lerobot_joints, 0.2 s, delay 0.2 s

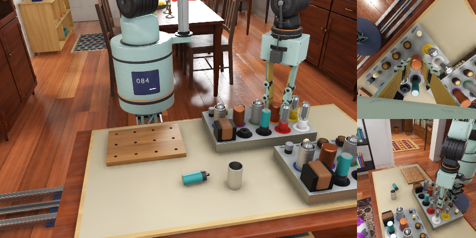R joints -36 40 113 2 26 85, 599 419 110, 0 1 -100, 77 64 1, 38. Torso joints 154. Base. Camera 1453 -40 617, -85 12 -52, 16 99 -3
{"j1.pos": -36.0, "j2.pos": 40.2, "j3.pos": 113.1, "j4.pos": 1.6, "j5.pos": 26.3, "j6.pos": 85.1, "grip.pos": 21, "t1.pos": 153.8, "forward.pos": 0.0, "left.pos": 0.0, "turn_left.pos": 0.0}

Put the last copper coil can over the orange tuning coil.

{"j1.pos": -36.0, "j2.pos": 40.3, "j3.pos": 113.1, "j4.pos": 1.6, "j5.pos": 26.3, "j6.pos": 85.1, "grip.pos": 29, "t1.pos": 153.7, "forward.pos": 0.0, "left.pos": 0.0, "turn_left.pos": 0.0}
